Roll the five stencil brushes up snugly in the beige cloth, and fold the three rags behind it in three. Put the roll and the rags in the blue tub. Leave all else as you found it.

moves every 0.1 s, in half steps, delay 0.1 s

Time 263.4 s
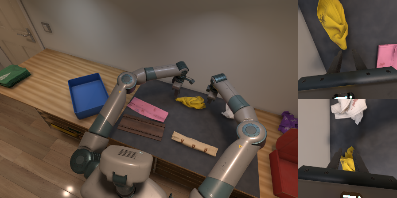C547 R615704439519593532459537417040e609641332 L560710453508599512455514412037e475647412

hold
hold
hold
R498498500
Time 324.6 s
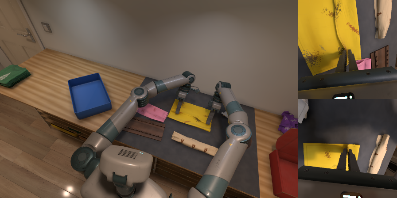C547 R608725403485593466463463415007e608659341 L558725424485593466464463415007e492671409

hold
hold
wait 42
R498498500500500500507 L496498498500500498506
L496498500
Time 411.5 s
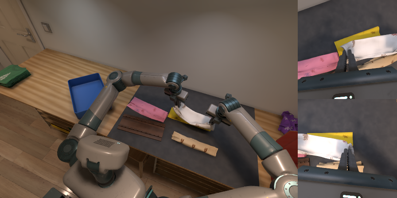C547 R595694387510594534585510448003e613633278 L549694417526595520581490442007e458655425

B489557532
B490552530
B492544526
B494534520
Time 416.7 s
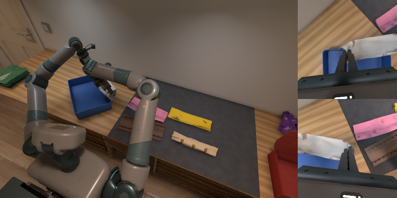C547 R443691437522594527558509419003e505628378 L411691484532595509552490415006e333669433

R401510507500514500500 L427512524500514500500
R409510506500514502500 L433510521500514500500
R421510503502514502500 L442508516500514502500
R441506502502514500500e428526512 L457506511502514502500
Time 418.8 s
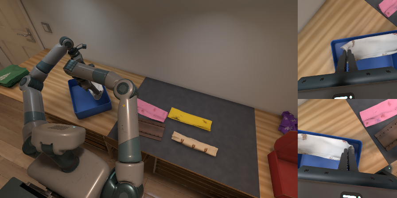C547 R421695439526593524547510412003e478633382 L395696489532595504541490409006e326672429

R500580498 L500578498
R498586498 L500586498e477536489
R500586496 L500584498
R500576496 L498576498
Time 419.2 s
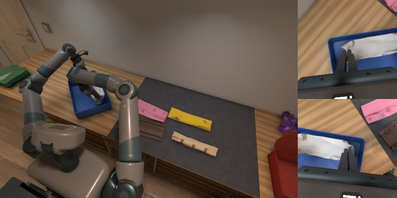C547 R420708439526593524547510412003e480638385 L395709490532595504541490409006e322677428

R500568496 L500566496
R500558496 L500558498
R500552496 L500550498
R500544496 L500544498
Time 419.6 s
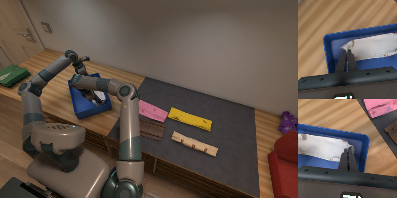C547 R420719439526593524547510412003e480644388 L395720490532595504541490409006e320682427

R502536496 L500536496
R502522498 L500522496
hold
hold
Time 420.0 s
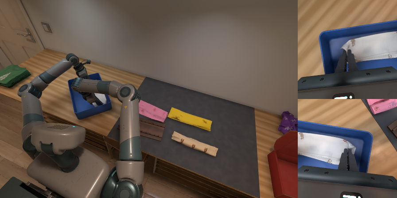C547 R421725439526593524547510412003e480647389 L395726490532595504540490409006e318685426

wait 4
L500498498
hold
hold
R505498492500500500515 L498498504500500500512
R507498487500500500533 L495496510500500500529
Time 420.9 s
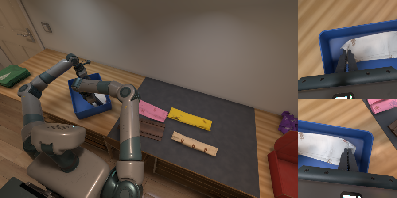C547 R420725439526593524547510412003e480648389 L395726490532595504541490409006e318685426

R510496481 L493496513
R508494479500500500505 L492494515
R506486481 L493486511
R502478484 L493476507500500500504
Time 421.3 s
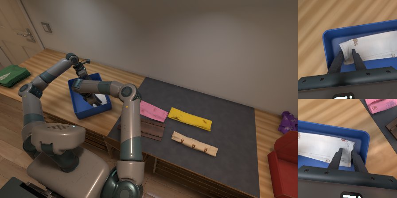C547 R422725437526593524547510412038e482647389 L394726492532595504540490409035e319685426

R499466488 L494464503
R499456490 L494456499
R497442490 L492440497
R495428491500500500503 L493426493
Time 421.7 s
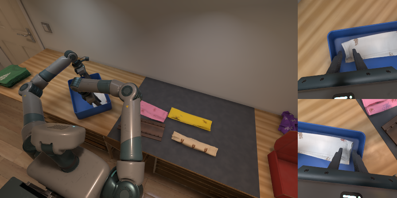C547 R422720435526593524547510412038e483644388 L392721493532595504540490409039e320683427

R491412491 L491412491
R489406493 L491404489e513458505
R489410493 L491410489e513458505
R491424493 L493422489
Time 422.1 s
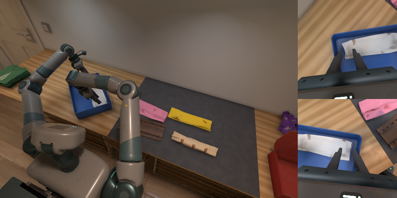C547 R420706434526594524547510412041e481638385 L391707492533594504540490409039e321678427

R495448493 L495448491
L499472494
R500488498
hold
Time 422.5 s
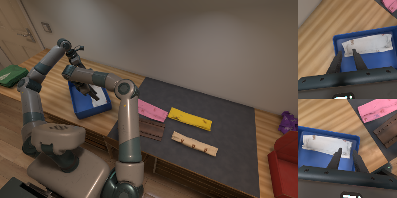C547 R419698434526594524547509412041e480634383 L390699491532595504540490409039e322674428

hold
hold
R523498492500496500500 L519496490500496500500
R547498489500492502500 L538496484500492500500
R576498486500490502500 L559496474500488500500
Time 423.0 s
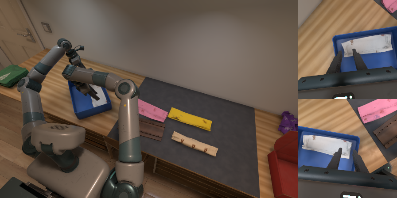C547 R420698434526593524548509413041e480633383 L391699491532594504541490410039e323673428

R596496482500488502500 L574496470500488500500
R611496480500488502500 L586494463500486500500
R621496475500488500500 L595494460500486500500e536494518
R634498474500488500500 L603494457500488500500
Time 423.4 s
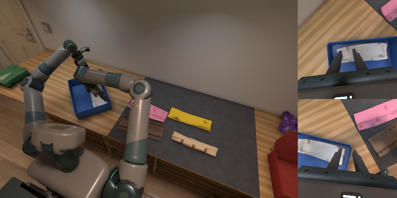C547 R435698431523594526554510416041e496632382 L403699486532595507548490413039e326674430

R640498473498488500500 L608494453500488500500
R646498474498488500500 L614494452500488500500
R646498472498488500500e639510447 L616494452500488498500
R644498471498488500500e633514440 L614496452500488498500
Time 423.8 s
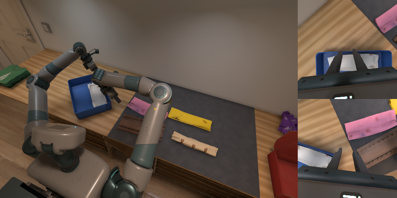C547 R458698428521594528560510420041e519632376 L420698480531595509554490416039e333672433

R640498471500488500500e628518435 L610496452500486498500e570488522
R638498473500488500500e624524433 L610498452500486500500e574486520
R636502473500486500500e620530429 L610500452498486500500e580484521
R638504471498486500500e615534424 L612502450498486500500
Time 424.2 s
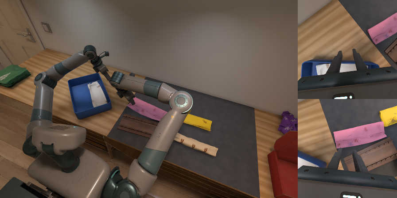C547 R481698424518594529565510425041e541634366 L438698473530595511560490421039e344670437

R638508471498486500500e612538418 L614504450498486500500
R640508471498486500500e606542413 L616506448500486500500
R640508471498486500500e601544408 L618506449500486500500
R640508469498486500500e595546404 L618508447500486498500
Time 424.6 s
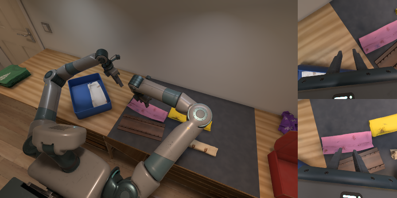C547 R503699420516594530571510431041e559640353 L457699465529595513566490426039e358668440

R640510469500486500500e587550403 L618508449498486498500
R640510471500486500500e579548400 L617510446498486498500
R640510471500486500500e569548403 L616510448498486500500
R638512471500484500500e561546404 L616510448500484500500
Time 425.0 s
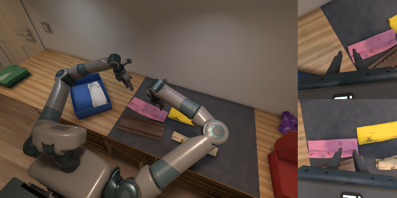C547 R526701416513594531577510437041e574647337 L476701457528595514572489432039e375666441

R636512471498484500500 L616510448500484500500
R634512472500486500500 L614512450500484498500
R630512472500486500500 L610512450498486498500
R628516474500488500500 L608516451498488498500
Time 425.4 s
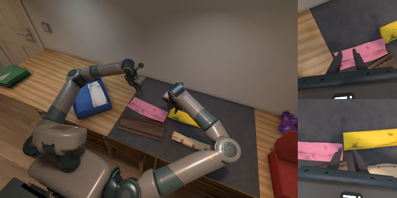C547 R548703412509595531582511444041e584655321 L495703449527595516578489438039e394664440

R624520473498488498500 L608520451500488500500
R624524473498490498500e521534438 L610524450500490500500
R626526473500490498500e516528445 L612526450502490498500
R628530474500490500500 L612528448500490498500
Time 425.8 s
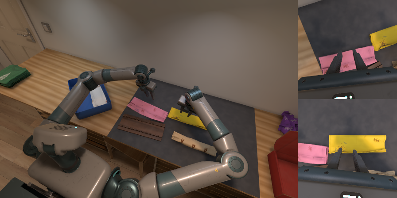C547 R569707408507595531586510449041e589661309 L513707442525595517582489444039e412664435

R626530473500490500500 L612530450500490498500e613504444
R622532473500490498500 L608532449500490498500
R617530477500490498500 L604530453502490498500
R609528478500490498500 L596528454502490498500
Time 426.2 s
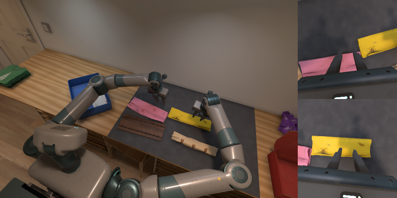C547 R589712404505595531588511454041e591666301 L532712434524595519585488449039e430665427

R599524479498490500500 L587526459502490498500
R585522481498490500500 L576522464500490498500
R568518483500492498500 L562516470500490498500
R543510489500494498500 L540510480
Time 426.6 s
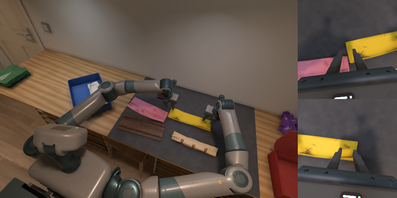C547 R606717401502595531591511460041e592670298 L546716428523595520588489453039e445667416

R523504494
R506498499
hold
hold
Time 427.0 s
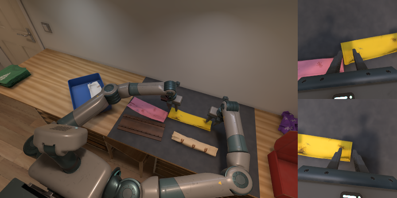C547 R610718400502595531592510462041e592671297 L550717426523595521589488456039e450668412

hold
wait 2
R494496501 L494498499
hold
R494496501
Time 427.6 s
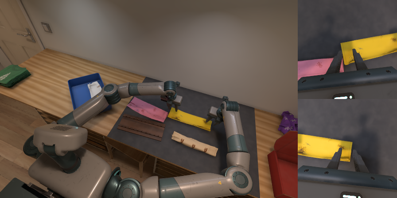C547 R610718400502595531592510461041e592671297 L550717426523595521589488455039e450668412

hold
hold
R498508498 L496508502
R498518496 L498520504
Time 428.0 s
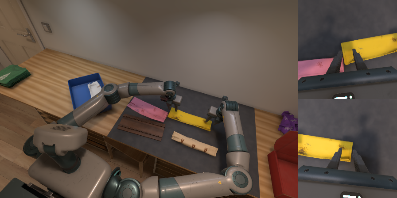C547 R610718401502595531592510462041e592671298 L550718426523595521589488455039e450668412

R498530496 L497532506
R498534496502500500500 L497538506502498500500
R498536496 L498536504
R498532496 L498532502e502514498
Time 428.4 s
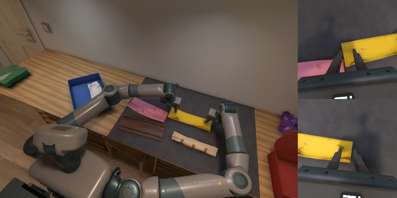C547 R610723400502595531592510462041e592672297 L550723427523595521589488456039e450671413

R498526496e500504500 L498526500500500500500e502512498
R498522498 L496522500
hold
hold
